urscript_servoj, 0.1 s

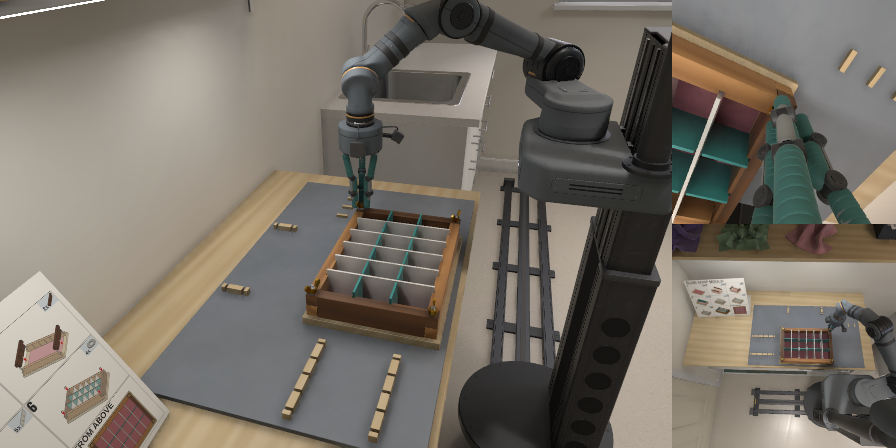R joints 72 -103 57 72 -17 60 -55, 506 88 100, 0 -1 -100, 94 -34 0, 17. Torso joints 860. Base. Camera 205 1134 671, 29 -81 -50, -95 -31 -3
servoj([1.2546, -1.7981, 0.9946, 1.2538, -0.2897, 1.0494, -0.9550])
rq_move(222)
set_torso([0.860])
set_base([0.000, 0.000, 0.0000])

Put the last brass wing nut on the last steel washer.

servoj([1.2570, -1.8005, 0.9942, 1.2547, -0.2888, 1.0472, -0.9538])
rq_move(238)
set_base([0.000, 0.000, -0.0001])
